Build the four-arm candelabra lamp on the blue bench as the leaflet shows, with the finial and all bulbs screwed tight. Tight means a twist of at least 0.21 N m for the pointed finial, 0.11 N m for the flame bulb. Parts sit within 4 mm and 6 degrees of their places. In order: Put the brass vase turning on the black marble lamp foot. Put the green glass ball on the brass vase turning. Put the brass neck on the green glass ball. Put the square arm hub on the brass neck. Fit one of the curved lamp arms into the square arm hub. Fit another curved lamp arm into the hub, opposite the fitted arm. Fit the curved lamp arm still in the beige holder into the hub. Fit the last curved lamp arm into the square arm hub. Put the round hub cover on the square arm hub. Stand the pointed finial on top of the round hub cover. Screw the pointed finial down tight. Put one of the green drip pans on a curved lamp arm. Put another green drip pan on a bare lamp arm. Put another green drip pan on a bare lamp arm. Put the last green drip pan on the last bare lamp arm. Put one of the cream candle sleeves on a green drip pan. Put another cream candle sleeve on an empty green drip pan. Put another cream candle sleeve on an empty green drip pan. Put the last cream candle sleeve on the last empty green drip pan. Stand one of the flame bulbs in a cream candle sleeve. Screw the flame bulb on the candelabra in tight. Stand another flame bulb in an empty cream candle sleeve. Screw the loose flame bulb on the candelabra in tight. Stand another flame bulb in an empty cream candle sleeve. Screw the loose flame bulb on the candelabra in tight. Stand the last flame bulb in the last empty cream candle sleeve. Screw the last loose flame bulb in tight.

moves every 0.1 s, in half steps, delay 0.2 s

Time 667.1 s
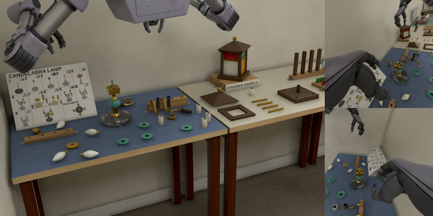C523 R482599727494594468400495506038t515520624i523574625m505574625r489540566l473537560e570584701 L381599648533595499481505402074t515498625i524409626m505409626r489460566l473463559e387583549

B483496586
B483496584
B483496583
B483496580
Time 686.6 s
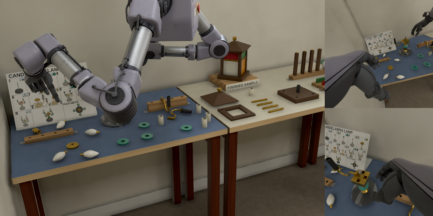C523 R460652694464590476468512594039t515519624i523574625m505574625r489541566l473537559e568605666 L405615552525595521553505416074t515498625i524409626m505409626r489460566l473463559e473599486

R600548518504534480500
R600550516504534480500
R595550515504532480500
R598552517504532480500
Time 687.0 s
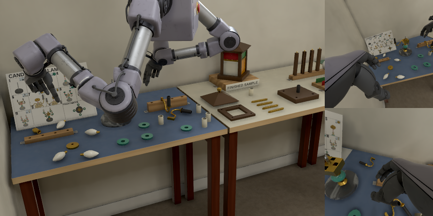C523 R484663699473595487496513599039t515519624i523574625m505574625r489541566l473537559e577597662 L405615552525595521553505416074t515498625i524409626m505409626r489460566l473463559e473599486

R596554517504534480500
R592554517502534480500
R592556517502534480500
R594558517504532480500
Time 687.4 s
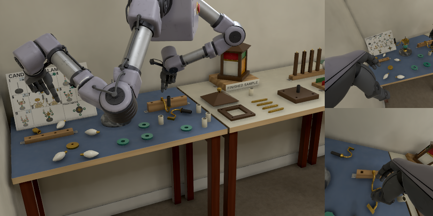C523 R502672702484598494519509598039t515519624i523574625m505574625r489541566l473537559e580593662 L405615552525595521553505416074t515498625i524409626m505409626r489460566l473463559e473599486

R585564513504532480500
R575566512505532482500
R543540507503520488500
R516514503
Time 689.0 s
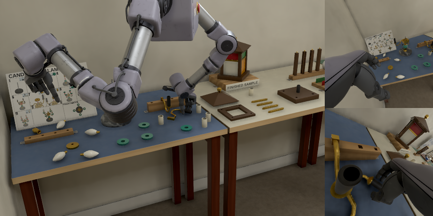C523 R525704706500600499548501588039t515519624i523574625m505574625r489541566l473537559e571603661 L405615552525595521553505416074t515498625i524409626m505409626r489460566l473463559e473599486

Rt500504500i500495500m500496500
Ri500495500m500496500
Rt500503500i500495500m500496500
Rt500503500i500495500m500496500
Ri500495500m500496500
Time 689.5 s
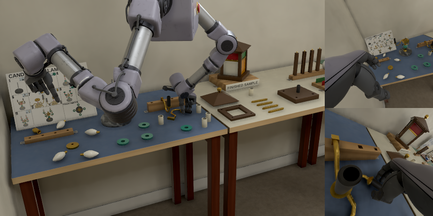C523 R525704706500600499548501588031t515523624i522569625m505570625r489541566l473537559e571603661 L405615552525595521553505416074t515498625i524409626m505409626r489460566l473463559e473599486

Rt500503500i499495500m500496500
Rt500503500i499495500m500496500
Ri499494500m500496501
Rt499503500i499494499m500495500
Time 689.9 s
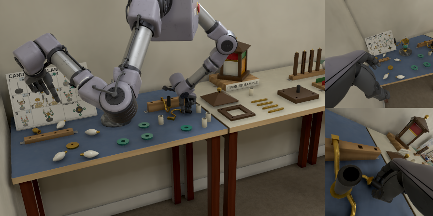C523 R525704706500600499548501588023t516526624i522563626m505565625r489541566l473537559e571603661 L405615552525595521553505416074t515498625i524409626m505409626r489460566l473463559e473599486

Rt499503501i499494500m500495500
Rt500499501i500499500m500494500
Rt500499500m500495500
Rm500494500
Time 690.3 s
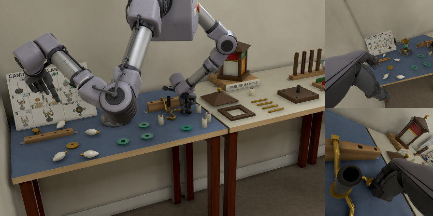C523 R525704706500600499548501588016t515527625i521558626m505559625r489541566l473537559e571603661 L405615552525595521553505416074t515498625i524409626m505409626r489460566l473463559e473599486

Rt501517496i499491497m500495497r500500499l500500499
Rt503530490i499485495m500491494r500500497l500500498
Rt504539484i498481492m500487491l500500497
Rt504536485m500485491r500500497
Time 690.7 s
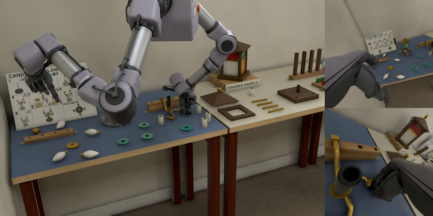C523 R525704706500600499548501588014t515527625i521556625m505556626r489541565l473537559e571603661 L405615552525595521553505416074t515498625i524409626m505409626r489460566l473463559e473599486

Rr500500497l500500498
Rl500500498
Rt506534485r500500497l500500498
hold
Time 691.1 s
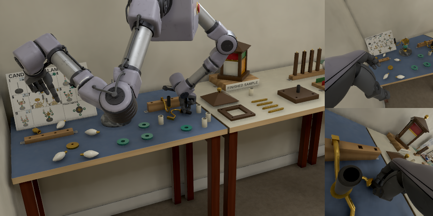C523 R525704706500600499548501588012t514530624i521557626m505556625r489541561l473537556e571603661 L405615552525595521553505416074t515498625i524409626m505409626r489460566l473463559e473599486

Ri498480491r500501497l500501498
R502488498498502502500
R504464494492508505500
R505458490487514509500r500501498l500501498
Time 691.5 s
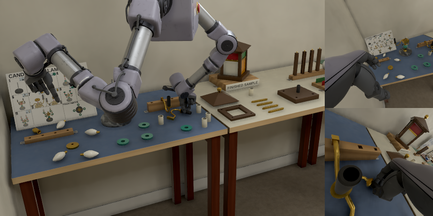C523 R525703706500600499548501588012t514530624i521557626m505556625r488541558l473538553e572602661 L405615552525595521553505416074t515498625i524409626m505409626r489460566l473463559e473599486

R505472484479520514500
R502488476475524516500
R498490470473526518500
R495490464473526516500m500485492r500501500l500501500
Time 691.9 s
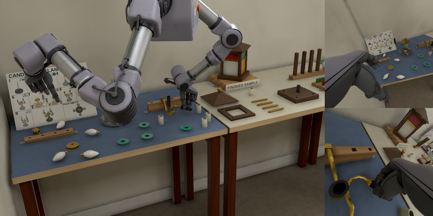C523 R526697702490599486558517579012t514530624i521557626m505556625r488542556l472539551e578596666 L405615552525595521553505416074t515498625i524409626m505409626r489460566l473463559e473599486

R493488462473524516500
R487488459473524516500t503521490i499486494m500494497
R485486457471524514500t500491504i500503502m500507505r501497510l501498508
R480484451469524514500t500495504i500500501m500504505
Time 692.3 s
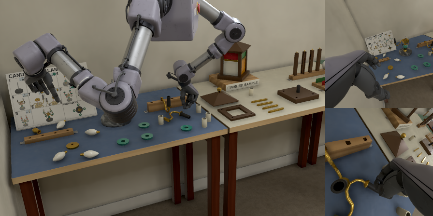C523 R524694694475593472568538563000t515544620i521551624m505547620r488543556l472540551e581590671 L405615552525595521553505416074t515498625i524409626m505409626r489460566l473463559e473599486

R478482452471524514500t500498504
R474482448471524514500t500502501r500500503
R479486460477518510500t500505500i500499500m500499500l500500501
R488492481t501512496i499494498m500494497r500500499l500500499
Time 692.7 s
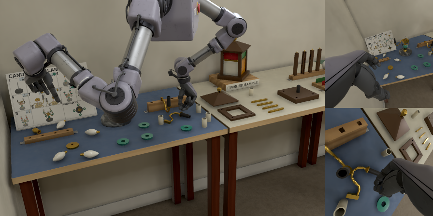C523 R519690683459582459573556540000t515539625i521552625m505551625r489540566l473538559e583586674 L405615552525595521553505416074t515498625i524409626m505409626r489460566l473463559e473599486

R496498496496502502500t503523490i499487495m500489494r500500497l500500498
Rt503520491i499488495m500490495
Rt501510496i499493497m500496498r500500497l500500498
R498500500t500501499i500498499m500501500r500500497l500500498 Lm500501500
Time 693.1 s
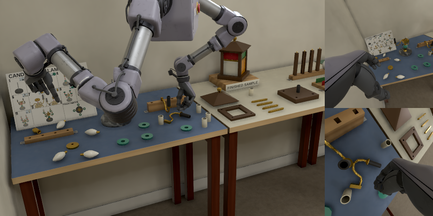C523 R517689680456578457573560534000t515544623i521551625m505548624r489540563l473538557e583586675 L405615552525595521553505416074t515498625i524409626m505409626r489460566l473463559e473599486

R482494499496488506500t500501499m500501500l500500498 Lt500497500i500503500m500504500
R460488497493476513500r500500497l500500498 Lt500493500i499507500m500508500
R446484496491468515500r500501498l500501498 Lt500490500i499510500m500510500
R439484495491466517500r500501499l500501499 Lt500489500i499511500m500511500
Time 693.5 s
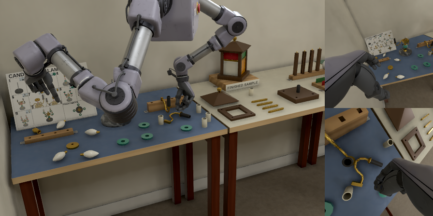C523 R513688679456575451567564538000t515541624i521552625m505549624r489540560l473538555e582586678 L405615552525595521553505416068t515495625i524412626m505413626r489460566l473463559e473599486

R437482495493466519500r500501501 Lt500490500i499511500m500507500
R438482497493466517500 Lt500491500i500505500m500505500
R438480497493464517500 Lt500497500i500504500m500504500
R440478497493466519500l500500501 Lt500497500
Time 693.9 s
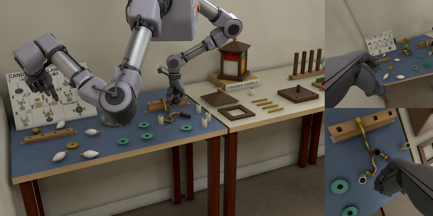C523 R500684678462567437548573549000t515541624i521552625m505549624r488541560l473539554e577590684 L405615552525595521553505416044t515483625i523425626m505423626r489460566l473463559e473599486

R441476494495466518500 Lt500497499i500504499m500503499
R442476496495466518500m500499500 Lt500499500i500500499m500501500
R442474496495466518500 Li500499500
R446474496495468518500
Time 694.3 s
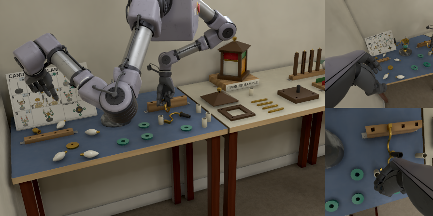C523 R488679676471560426524580555000t515541624i521552625m505549624r488541560l473539555e571594690 L405615552525595521553505416037t515479624i523428625m505427625r489460566l473463559e473599486

R446472496498466520500
R446472496498466520500
R448470498498466520500
R450468496498468520500
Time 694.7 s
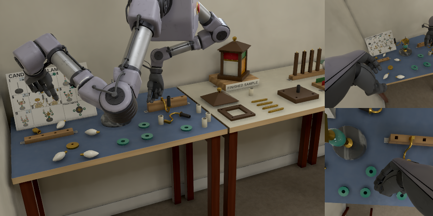C523 R477673675482555419499583556000t515541624i521551625m505549625r488541560l473539555e565597695 L405615552525595521553505416039t515480625i523426625m505426626r489460566l473463559e473599486

R454468498500468520500
R452466498500466520500
R454466498502466520500
R456466497502468520500
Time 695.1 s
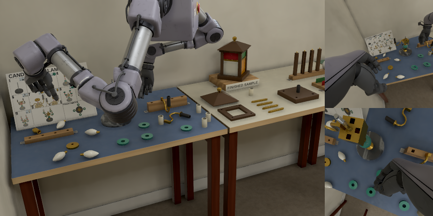C523 R467666674495553415474581552000t515541624i521551625m505549625r488541560l473539555e558599701 L405615552525595521553505416039t515480625i523426625m505426626r489460566l473463559e473599486

R460466497502468520500t501504499i500497499
R460464499502468520500
R460464499502468522500
R462464499502468522500
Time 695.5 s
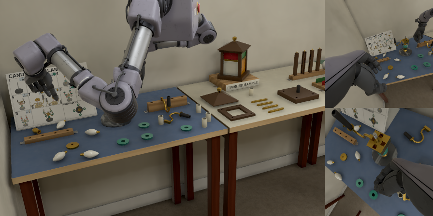C523 R459659674507554416451575544000t515541624i521551625m505549625r488541560l473539555e551600706 L405615553525595521553505416039t515480625i523426625m505426626r489460566l473463559e473599486

R464464501504468522500
R464462501504468520500
R466462501504468520500t500503499
R466462501504468522500
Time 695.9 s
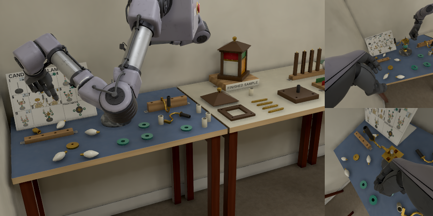C523 R452651674518558421431565532000t515541624i521552625m505549625r488541560l473539555e544601711 L405615552525595521553505416039t515480625i523426625m505426626r489460566l473463559e473599486

R470464500504468522500
R470462500504468522500
R468462502506468524500
R470462502506470524500
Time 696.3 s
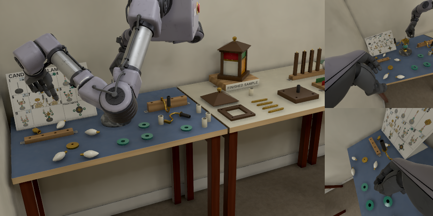C523 R445643674527564428416552515000t515541624i521551625m505549625r488541560l473539555e536600715 L405615552525595521553505416039t515480625i523426625m505426626r489460566l473463559e473599486

R472462502506470522500
R474462504506470522500
R474462504506470522500
R476462502506470522500
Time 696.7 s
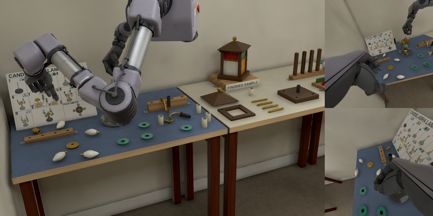C523 R439634675531573439406535495000t515541624i521551625m505549625r488541560l473539555e529600718 L405615552525595521553505416039t515480625i523426625m505426626r489460566l473463559e473599486

R476462502506468524500
R476464504508470523500
R476464506508470523500
R478462504508470521500
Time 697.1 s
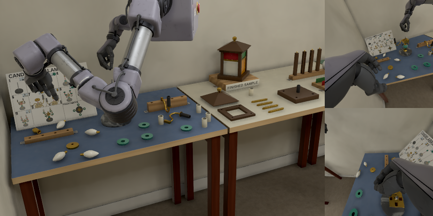C523 R434628676531580448405522477000t515541624i521551625m505549625r488541560l473539555e523599720 L405615553525595521553505416039t515480625i523426625m505426626r489460566l473463559e473599486

R478462504508470523500
R478464504508470523500
R480466504508470523500
R480468504508470523500
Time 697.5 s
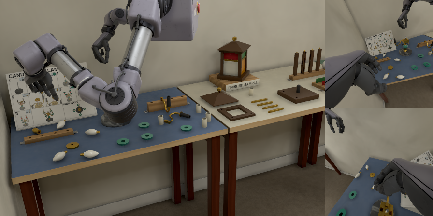C523 R429620678527588460410508458000t515541624i521551625m505549625r488541560l473539555e516598722 L405615552525595521553505416039t515480625i523426625m505426626r489460566l473463559e473599486

R482476505508470523500
R484484505508472521500
R490492503507482515500
R496498500502492506500
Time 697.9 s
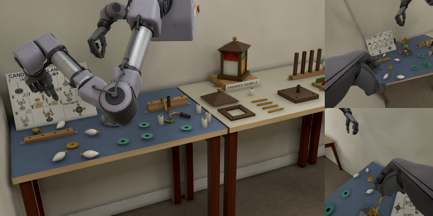C523 R425615679519594470421496439000t515541624i521551625m505549625r488541560l473539555e511598722 L405615552525595521553505416039t515480625i523426625m505426626r489460566l473463559e473599486

R500500500
hold
hold
B498498496
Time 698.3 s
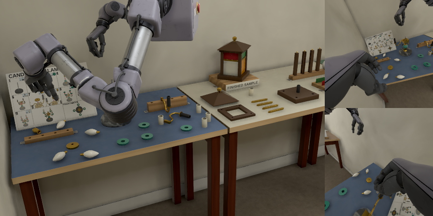C523 R425615679517594472423495436000t515541624i521551625m505549625r488541560l473539555e510599721 L405615552525595521553505416039t515480625i523426625m505426626r489460566l473463559e473599486

B494493489
B489486479
B484479469
B478474459
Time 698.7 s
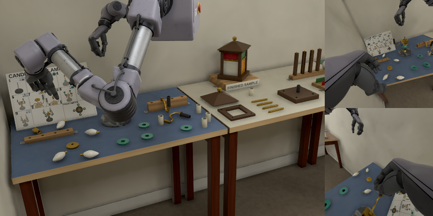C523 R430615684516594471421495438000t515541624i521551625m505549625r488541560l473539555e516599724 L406615558525595520551505414039t515480625i523426625m505426626r489460566l473463559e472599490

B473469451
B469464443
B466460437
B461456430
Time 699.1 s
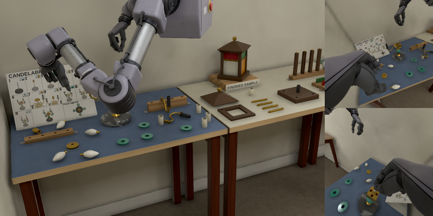C523 R455615705512594469414495450000t515541624i521551625m505549625r488541560l473539555e545599733 L414615583528595517539505408039t515480625i523426625m505426626r489460566l473463559e470599507

B458454425
B457452422
B456450419
B454449417
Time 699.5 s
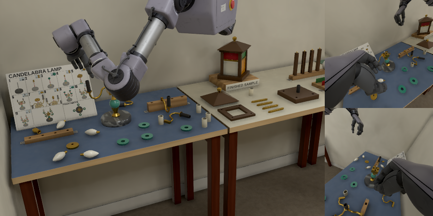C523 R499615731505594467405495470000t515541624i521551625m505549625r488541560l473539555e594598738 L433615621531595510518505402039t515480625i523426625m505426626r489460566l473463559e471599534

B452448415
B453449416
B454450418
B457452423
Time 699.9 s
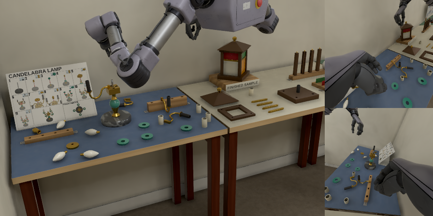C523 R555615747497594467400495494000t515541624i521551625m505549625r488541560l473539555e649598731 L464615657533595502493505400039t515480625i523426625m505426626r489460566l473463559e480599563

B460454427
Ri500498499 B463458432
B466462438
B470465444
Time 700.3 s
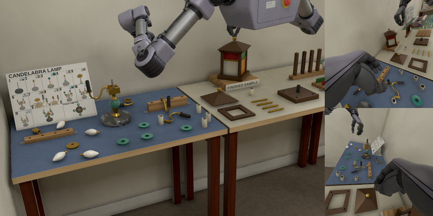C523 R606615750490594469401495516000t515541624i521551625m505549625r488541560l473539555e694598715 L498615681532594495472505404039t515480625i523426625m505426626r489460566l473463559e493599587

B475470452
B480476462
B485482472
B490487481
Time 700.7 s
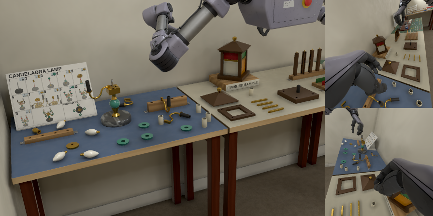C523 R640615746486594470405495530000t515541624i521552625m505549625r488541560l473539555e722598698 L523615693531595491458505409039t515480625i523426625m505426626r489460566l473463559e505599601

B495493490
hold
hold
hold
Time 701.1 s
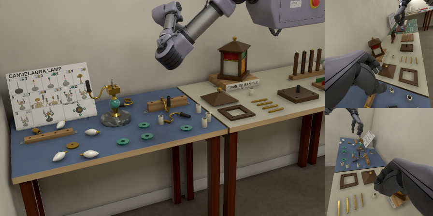C523 R649615744485594471406495533000t515541624i521552625m505549625r488541560l473539555e729599693 L530615696531595490455505411039t515480625i523426625m505426626r489460566l473463559e508599604

hold
hold
Rt501504499i500497499 L502540496507502512500
L501582492514506523500
